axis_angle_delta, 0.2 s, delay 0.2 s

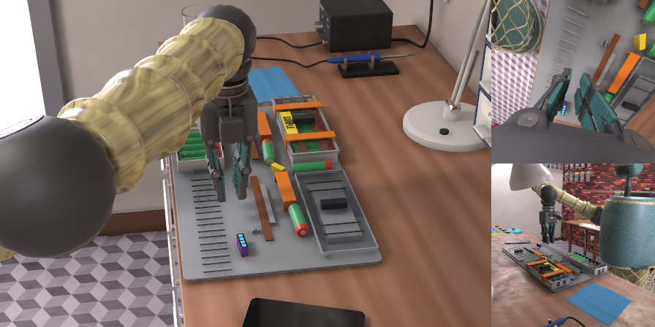R 643 -4 70, 0 2 -100, 99 13 0, 18. Camera 619 -1033 713, 4 86 -51, 100 -6 -2

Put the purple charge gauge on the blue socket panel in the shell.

position: 1.2 -7.8 -0.7; rotation: -0.75 -0.13 0.65 1.3
